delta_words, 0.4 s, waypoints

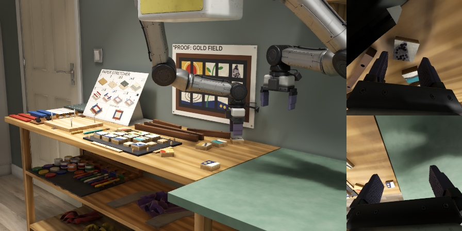R 373 228 1371, 0 100 0, 72 0 -69, 94. L 273 391 1650, 0 100 0, 6 0 -100, 62. Base. Camera 446, 0 19 98, 100 0 0

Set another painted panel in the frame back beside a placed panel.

R left 1 away 1 tipaway 0 L right 6 down 1 near 1 tipaway 0 B500500500
